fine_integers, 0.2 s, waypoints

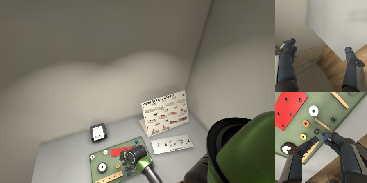R 427 -164 886, 0 -1 -100, -86 -51 1, 15, tips 0 -17 145, 12 16 146, -12 15 146. L 401 277 1037, 73 13 -67, -66 -12 -74, 126, tips 0 75 145, 12 -74 147, -12 -74 147. Base. Camera 105 -44 1771, 67 -39 -63, -51 -86 0
42699,-16407,88613,27235,-15442,44,1530,0,-1677,14535,1151,1589,14649,-1151,1539,14647,40089,27717,103691,-18486,15548,-6909,12610,0,7518,14543,1152,-7408,14653,-1152,-7408,14653,0,0,0

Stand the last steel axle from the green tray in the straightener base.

43555,-9206,88607,28170,-13845,46,1554,0,-1596,14529,1151,1600,14645,-1152,1543,14635,40092,27718,103688,-18486,15551,-6913,12610,0,7519,14543,1152,-7410,14652,-1151,-7410,14652,0,2,-2
